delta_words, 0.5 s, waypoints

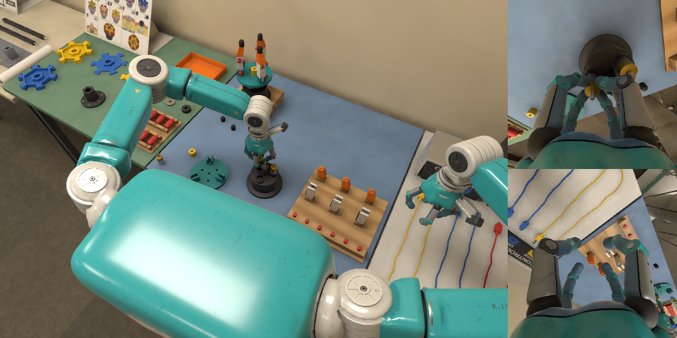R 400 708 364, -1 100 0, -91 -1 42, 46, tips 0 -30 123, 29 0 123, 0 29 123, -29 0 123. L 1 837 617, 2 100 0, 96 -2 -28, 16, tips 0 15 121, 15 0 121, 0 -15 121, -15 0 121. Base. Camera 932, -2 82 57, 100 2 0

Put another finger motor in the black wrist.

R right 0 open 1t500500500i500500500m500500500r500500500 L down 7 away 1 close 15t500485491i475500483m500522487r524500484 B500500500
